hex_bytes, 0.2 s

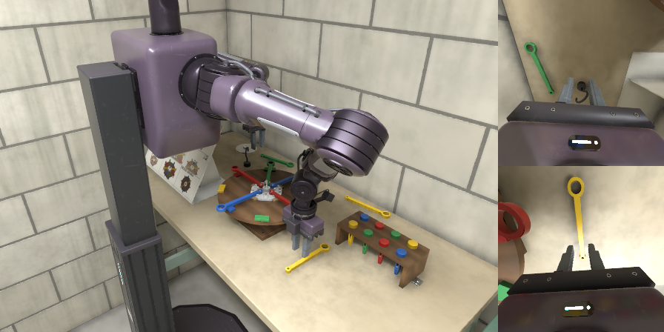R 137 686 787, 0 100 0, 61 0 -79, 28. L 28 622 1334, 0 100 0, -83 0 -55, 28. Base. Camera 743, 0 47 88, 100 1 0

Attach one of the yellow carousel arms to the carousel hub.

7FD80A8D2800800800BF4800800800800800800BF4800800800
